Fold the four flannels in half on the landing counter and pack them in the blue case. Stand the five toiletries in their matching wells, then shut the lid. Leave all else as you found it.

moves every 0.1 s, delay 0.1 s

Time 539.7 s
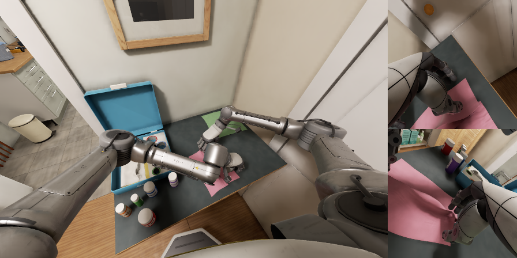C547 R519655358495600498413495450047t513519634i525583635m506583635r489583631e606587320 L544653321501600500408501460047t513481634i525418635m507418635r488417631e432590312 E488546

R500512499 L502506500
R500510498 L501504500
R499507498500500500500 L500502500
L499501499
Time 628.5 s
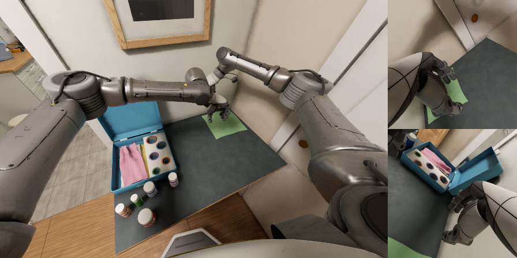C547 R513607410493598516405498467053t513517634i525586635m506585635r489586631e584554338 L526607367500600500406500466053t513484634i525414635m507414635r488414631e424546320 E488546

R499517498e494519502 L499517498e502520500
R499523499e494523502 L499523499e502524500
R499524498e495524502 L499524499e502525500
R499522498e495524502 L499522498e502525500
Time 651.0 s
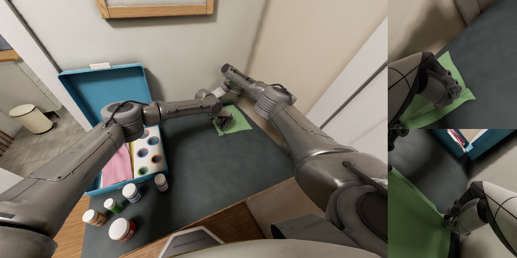C547 R527633421491599513405495470000t517541634i525553635m506552636r489551632e567567341 L539633377503600500402503478000t517457632i526450634m506453633r488448631e445567319 E488546

Rt501514496 Lt502478490
Rt501514496 Lt502478490
Rt501514495 L499498498t502478490i495510494m499501497r500497500
Rt501513495 Lt502478490
Rt501513495 Lt503483492i498508495m500500499r500497501
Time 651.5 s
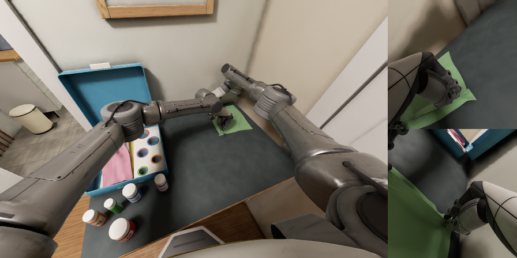C547 R527633421491599513405495470000t517541634i525553635m506552636r489551632e567567341 L539633377503600500402503478000t518457633i524449635m506452633r488448631e445567319 E488546

Rt501514495 L499496499t501493496i503503498m500493502r500492501
Rt501514496 L498492500t498512501i503485502m501485503r500483501
Rt501514496 L496488502t496525502i503474502m500474503r500479500
Rt501514495 L494487503t496524502i501477501m500480501r501486499
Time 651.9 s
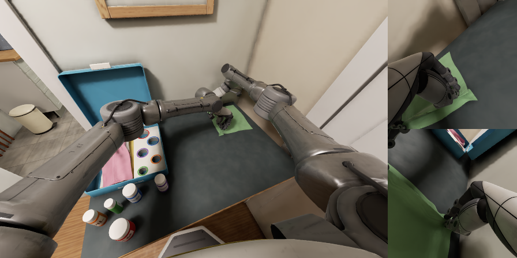C547 R527633421491599513405495470000t517541634i525553635m506552636r489551632e567567341 L539631377503600500402503478000t518457631i525443635m506444634r488437632e444566319 E488546

Rt501514495 L493489504i500486499m500484500r500489499
Rt501513495 L492490505t499505500r500494500
Rt501514495 L493492504t500501501m500496500
Rt501514495 L495495502
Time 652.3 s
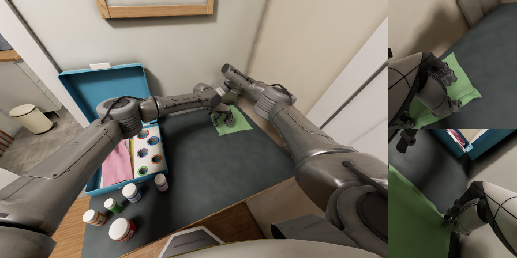C547 R527633421491599513405495470000t517541634i525553635m506552636r489551632e567567341 L536627380503600500402503478044t514480633i525419636m506420635r489420631e443564320 E488546

Rt501514495
Rt501514495 Lt500499500i500501500
Rt501514495 L499499498
Rt501514495 Lt500499500
Rt501515495i497490496
R499496495t502516495m500494497 L499499497
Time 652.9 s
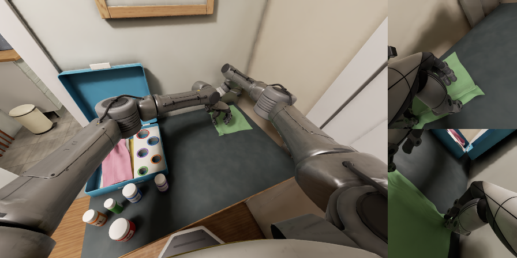C547 R527633421491599513405495470000t517541634i525553635m506552636r489551632e567567341 L535626381503600500402503478044t514479634i525419635m506419635r489419631e443563320 E488546

R499494495t502516494
R500493495500501500500t502516494 L500498496
R500491494499501500500t502516494 L501497494
R500489494499501500500t502516495 L501497494
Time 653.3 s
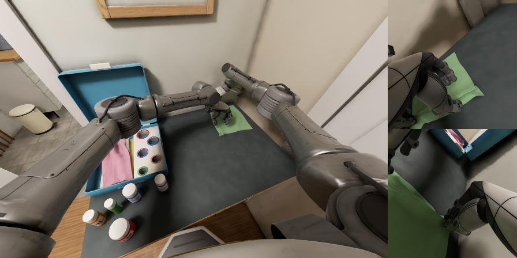C547 R527631421491599513405495470000t517541634i525553635m507552636r489551632e570567341 L535625380503600500402503478044t514479634i525419635m506419635r489419631e443563320 E488546

R499487494499502500500t502516495 L501497494500500501500
R499487494499502500500t502516494 L501497493
R500488494499502501500t502516494 L501497493
R499489494t502516494 L501497495
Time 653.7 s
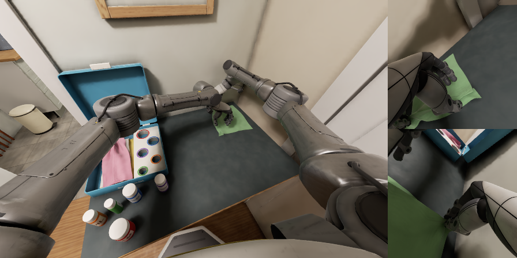C547 R527626419491599511404495473000t517541634i525553635m507552636r489551632e574565340 L536625378502600500402502478044t514479634i525419635m506419635r489419631e442562320 E488546

R500490495499501500500t502516494 L501498495
R499492497t502516494 L500498495
R499494497t502516494
R499496497t502516495 L499498498
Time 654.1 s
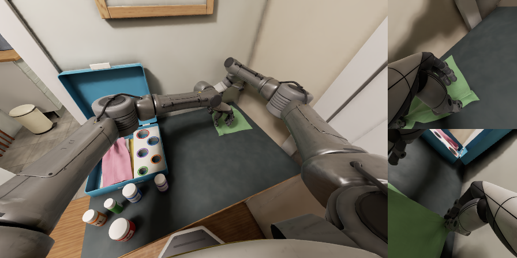C547 R527623419491599510404494474000t517541634i524553635m507552636r489551632e577564340 L537624376502600500402502478044t514479634i525419635m506419635r489419631e441562320 E488546

Rt502516495
Rt502516494
Rt502516494
Rt502516494
Rt502516494
R499500498t502516494 L500500498
R499501498t502516495 L500502499
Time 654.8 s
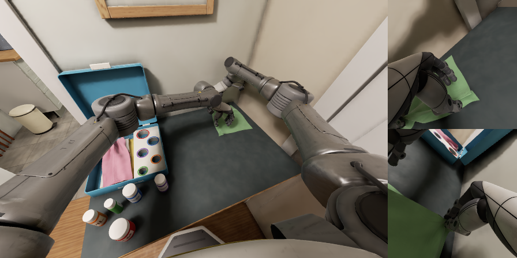C547 R527622418491599510404494474000t517541634i524553635m507552636r489551632e577564340 L537624376502600500402502478044t514479634i525419635m506419635r489419631e441562320 E488546

R500503498t502516495 L501504499
R500504499501500500500t502516494 L502506499501500499500
R499505499t502516494 L503507499501500498500
R499505499501499500500t502516494 L503508499
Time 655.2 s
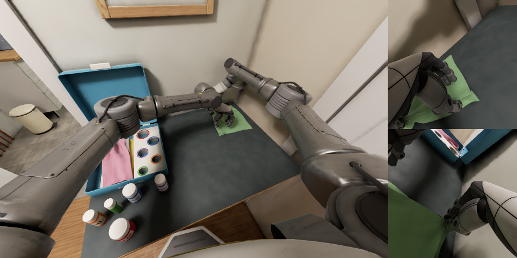C547 R527624419491599511404494474000t517541634i525553635m507552636r489551632e577565340 L538626377502600501402502478044t514479634i525419635m506419635r489419631e442564320 E488546

R499506499t502516494 L503508499501499499500
R499506499501499500500t502516494 L503508500501499498500
R499506499502499500500t502516495 L503508500e508506498
R499505498t502516495 L503509499
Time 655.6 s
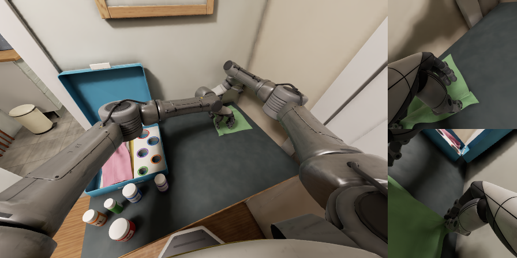C547 R527628420490599511404494473000t517541634i524553635m507552636r489551632e574566340 L540630377505600501403505478044t514479634i525419635m506419635r489419631e444567319 E488546

R500505498t502516494 L503507499501500499500
R499504499501500500500t502516494 L502506499501499498500
R499502499t502516494 L500504499
R499501498t502516494 L500502499
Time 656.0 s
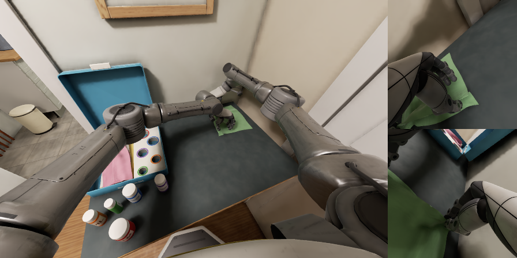C547 R527630420490599513404494472000t517541634i524553635m507552636r489551632e573568340 L541634378507600502403507477044t514479634i525419635m506419635r489419631e445569319 E488546

Rt502516494
Rt502516495
Rt502516495
Rt502516494
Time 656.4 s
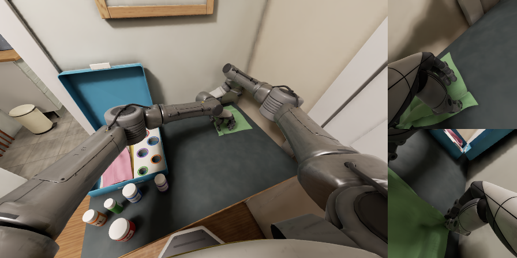C547 R527631420490599513404494472000t517541634i525553635m507552636r489551632e572568340 L541635378507600502403507477044t514479634i525419635m506419635r489419631e446570318 E488546

Rt502516494
Rt502516494
R499498496t502516494
Rt502516494
R500498496t502516495
Rt502516495
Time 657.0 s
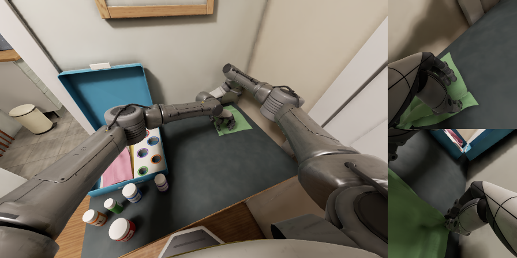C547 R527631420490599513404494472000t517541634i524553635m507552636r489551632e573568340 L541635378507600502403507477044t514479634i525419635m506419635r489419631e446570318 E488546

Rt502516494
Rt502516494
Rt502516494 L499499498
Rt502516494 L499500498
Rt502516494
Rt502516495
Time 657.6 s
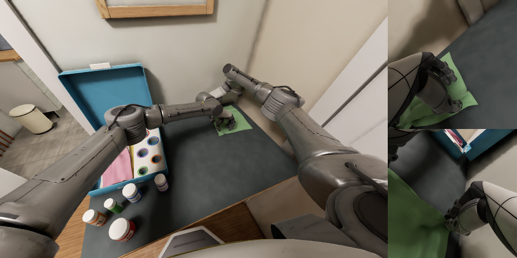C547 R527631420490599513404494472000t517541634i524553635m507552636r489551632e573568340 L541635378507600502403507477044t514479634i525419635m506419635r489419631e446570318 E488546

Rt502516495 L499499498
Rt502516494
Rt502516494 L499500498
Rt502516494
Rt502516494
Rt502516494
Rt502516495
Rt502516495
Rt502516494
Rt502516494
Rt502516494
Rt502516494
Rt502516494 L497499497
Rt502516495 L495499496
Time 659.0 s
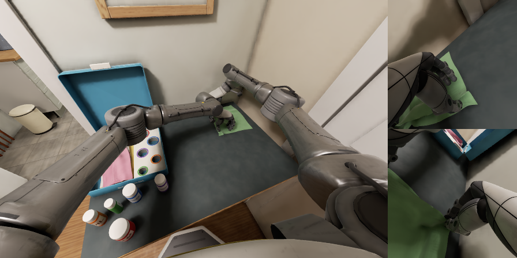C547 R527631420490599513404494472000t517541634i524553635m507552636r489551632e573568340 L541636378507600502403507477043t514479634i525419635m506419635r489419631e446570318 E488546

Rt502516495 L494499496t500501500
Rt502516494 L494499497
Rt502516494 L494499497
Rt502516494 L495499496t500502500
